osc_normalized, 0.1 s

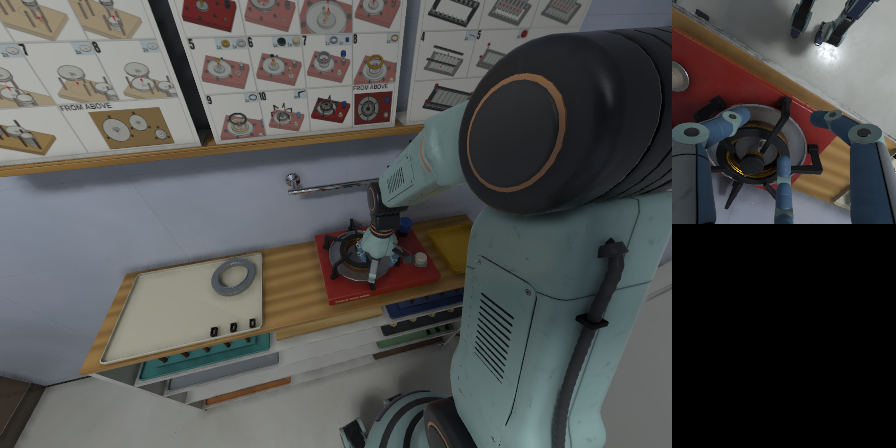R 363 -75 158, -1 0 -100, 16 99 -1, 74, tips 0 -51 147, 36 21 147, -36 21 147. Base. Head -23 45. Camera 48 179 718, 65 -27 -71, -39 -92 0

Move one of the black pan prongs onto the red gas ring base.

[0.001, 0.001, -0.006, 0.000, 0.000, 0.000, 0.25, 0.000, 0.028, 0.000, -0.022, -0.011, 0.000, 0.019, -0.011, 0.000, 0.000, 0.000, 0.000, 0.000, 0.000]
